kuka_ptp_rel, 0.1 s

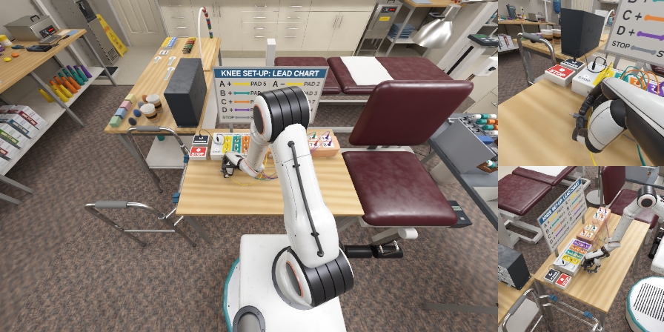R joints -19 44 119 -22 -36 60, 577 300 14, -6 45 -89, 98 18 3, 0, tips 25 54 154, 26 80 155, 9 63 92, -15 60 82, -31 58 75. Torso joints 562. Base. Head 0 54. Camera 15 157 858, 58 0 -81, 0 -100 0

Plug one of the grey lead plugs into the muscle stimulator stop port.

PTP_REL {A1 -1.78, A2 -0.73, A3 0.11, A4 -0.11, A5 -0.01, A6 0.15}
SET_thumb({thumb_x -0.1, thumb_y -3.7, thumb_z 2.1})
SET_index({index_x -0.2, index_y 4.1, index_z 2.1})
SET_middle({middle_x 0.0, middle_y 0.5, middle_z -1.4})
SET_little({little_x -0.1, little_y 0.3, little_z -1.2})
